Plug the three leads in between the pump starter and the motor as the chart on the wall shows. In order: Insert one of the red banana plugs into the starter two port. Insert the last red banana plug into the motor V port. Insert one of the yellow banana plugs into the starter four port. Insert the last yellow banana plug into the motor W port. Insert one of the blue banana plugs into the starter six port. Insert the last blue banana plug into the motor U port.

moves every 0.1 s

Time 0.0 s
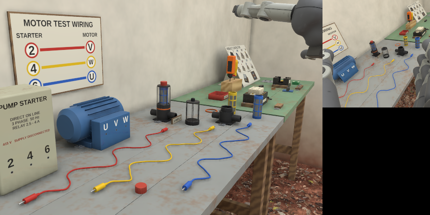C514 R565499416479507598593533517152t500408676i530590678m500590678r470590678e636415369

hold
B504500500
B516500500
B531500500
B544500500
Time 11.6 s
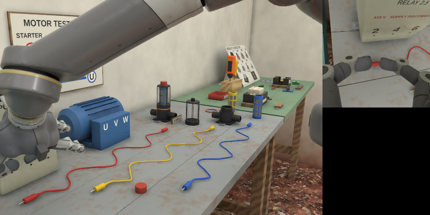C514 R428572404462576553568484571006t500483656i530623659m500512656r470623659e544477363

R493534517500490500500t500510495i500495504m500485492r500495504
R493533515500492500500t500498502i500503498m500506504r500503498
R494527512500495500500t500503499i500499501m500495499r500499501
R497521507t500496503i500503498m500508506r500503497
R499516503
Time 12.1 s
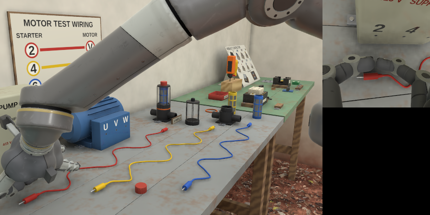C514 R425587411457576549561484578003t500485656i530621660m500511658r470620661e539484366

R500509501i500505496r500503497
Ri500504497m500503501r500503497
Ri500502498r500503497
hold
Rr500503497
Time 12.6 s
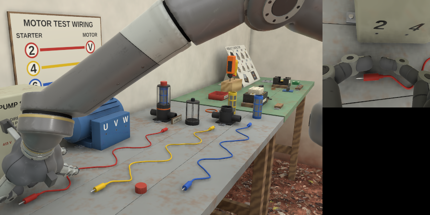C514 R425589411457576549561484578010t500482658i530623658m500515660r470618663e539485366

R500501500r500503497
R500503500r500503497
R500504500500500501500i500503497
R500504500r500505496
R501504500r500506495
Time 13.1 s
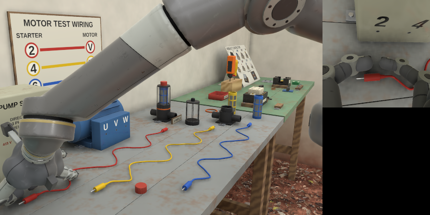C514 R425590410457575549561484578010t500482658i530623659m500515660r470617664e539487366

R500504501
R500504501r500505496
R500504500r500505496
R500500500r500505496
Rr500503497
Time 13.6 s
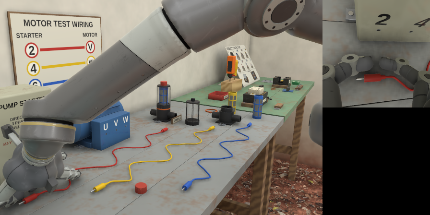C514 R425591411456575549561485578009t500483657i530623659m500515660r470623659e539488366

Rt500499501
Rr500502498
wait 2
R501499500t500499501
R502498500500500499500
R506498497
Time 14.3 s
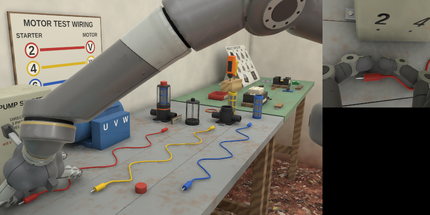C514 R425591410457576549561484578010t500482658i530623659m500515660r470625657e539487366

R512499493
R520499487
R525499484
R526499484
R526500485t500500499
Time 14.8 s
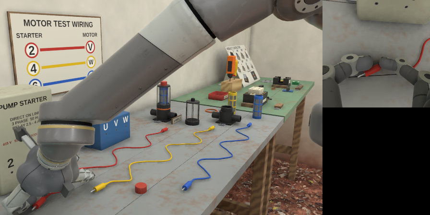C514 R436591404457576549561484578010t500482658i530623659m500515660r470625657e546482357

R525500485
R523500486
R519500488
R515498492t500496500m500505500
R508488496m500506500
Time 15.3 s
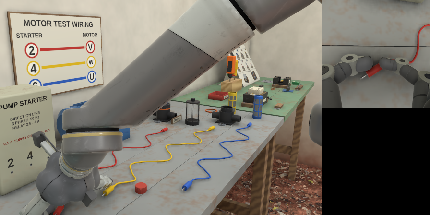C514 R447590396457576549561484578011t500482658i530623659m500516660r470625657e554478349

R503479499500499500500t500496500m500504500
R501482501500492500500
R501491501500485500500
R501495501499482500500
R501495502499482500500
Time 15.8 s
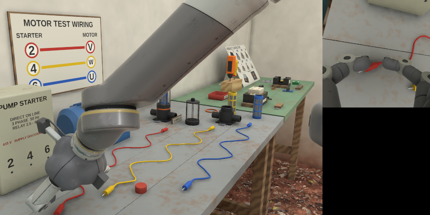C514 R448583396448576540545485588019t500478657i530623659m500520660r470625657e557467352

R501494502500482501500
R502495502500482501500
R502495501499482500500
R501495502499482500500
R501494503499482501500
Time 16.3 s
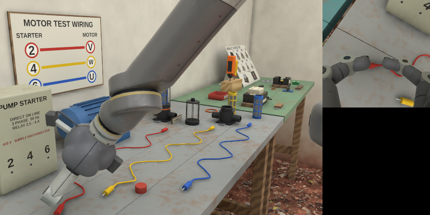C514 R448580396437575520512485598019t500478657i530623659m500520660r470625657e556456362

R502495502499482501500e494484527
R503495502500481500500e493486529
R503496503500481500500e493486532
R503496503499482500500e492488534
R504496503499482500500e492490533
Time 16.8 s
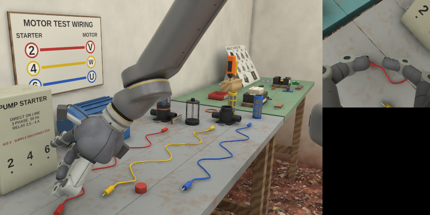C514 R450578397433575496478485596019t500478657i530623659m500520660r470625657e553449378

R504496503499482500500e493492532
R503497503499482500500e493495531
R502496504499482500500
R502496503499482500500
R503497503499481500500e492502521
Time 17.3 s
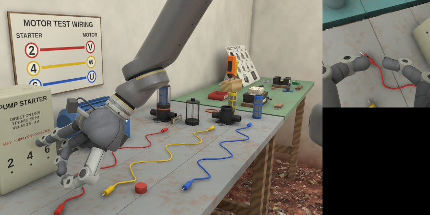C514 R451576398438574474446485583019t500478657i530623659m500520660r470625657e550446393

R504498503499481500500
R504500503500482500500
R503501504500483500500
R503502503499483501500
R504503502499485501500
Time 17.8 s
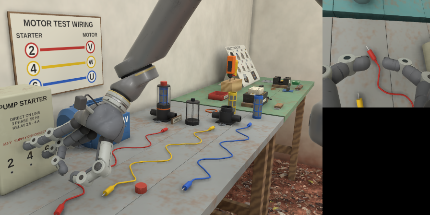C514 R454576398450574454421484560019t500478657i530623659m500520660r470625657e546450402

R503503502500492500500
hold
hold
hold
R497504499499492500500
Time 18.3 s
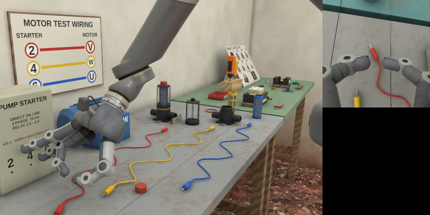C514 R455576399454574451417484554019t500478657i530623659m500520660r470625657e545451404

R494508498499484500500
R493510499500482500500
R494509498500483500500e484524507
R494509497499483500500e484527507
R494510497499483500500
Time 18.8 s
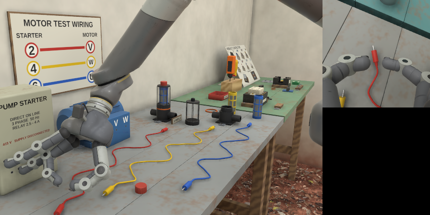C514 R452581397472573438404485525019t500478657i530623659m500520660r470625657e536463409

R494511498500484501500
R495511498500486501500
R497512497500492500500
R498512497
R499508497
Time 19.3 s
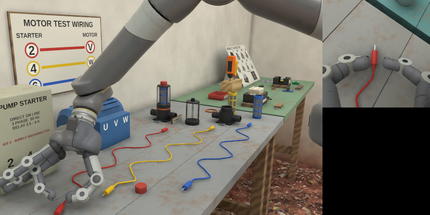C514 R450588396485573434401485505019t500478657i530623659m500520660r470625657e531475412

hold
R500500500
hold
hold
R500501501
R501503501
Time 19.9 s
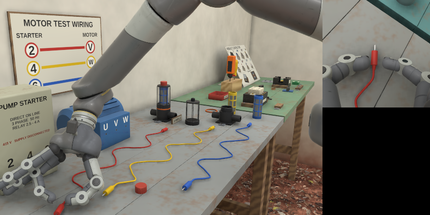C514 R450589396485573434401485506019t500478657i530623659m500520660r470625657e531475412

R501504500
R501504500
R500504500
R500504500
R500504500
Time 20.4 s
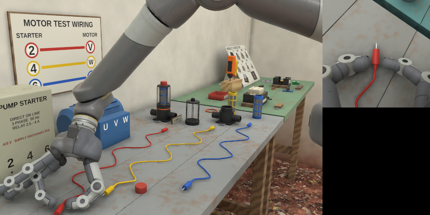C514 R450591396485573434401485506019t500478657i530623659m500520660r470625657e530477412

R500504500
R500500500
Rt500499501
Rt500499501
hold
Rt500499501
hold
Rt500499502
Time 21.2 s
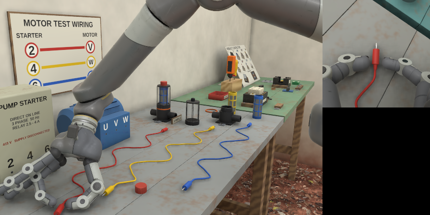C514 R450591396485573434401485506019t500478657i530623659m500520660r470625657e530477412

R500501500500501501500
R500502500t500505501i500502498m500495500
Rt500505500
Rm500495500
Rt500504500m500495500
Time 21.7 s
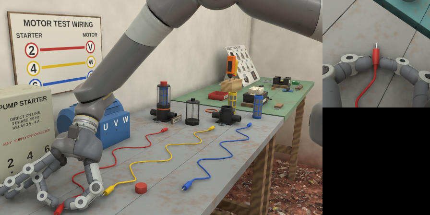C514 R450591396484573434402484507010t500482658i530622660m500515660r470625657e530477412

Rm500495500
Rt500503500m500495500
Rt500503500m500499500
Rt500503498i500502498m500493496r500498502
Rt500508495i500499501m500484490r500493506
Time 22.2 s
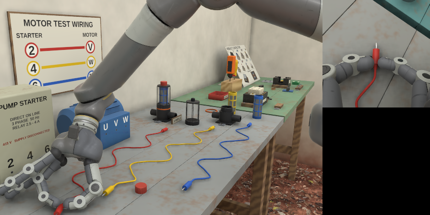C514 R450591396484573434402484507005t500484658i530621660m500513661r470624657e530477412

Rt500513491i500495504m500476483
Rt500514490i500493506m500475482r500492506
Rt500516490i500492506m500474482r500492506
R500500500i500492506r500492506
R500497500i500493505r500492505
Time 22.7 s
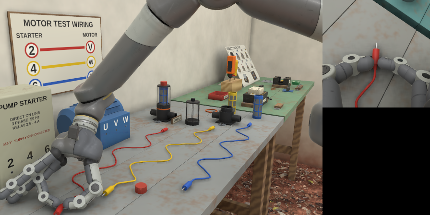C514 R450591396483573434402484507005t500484658i530611668m500512661r470614666e530476412

R500492500i500494504r500492505
R500487500t500515490i500498502m500474482r500492505
R500487500t500512493i500497502m500479487r500492505
R500492500t500509495i500496502m500484491r500492505
Rt500507496i500498501m500487492r500491504
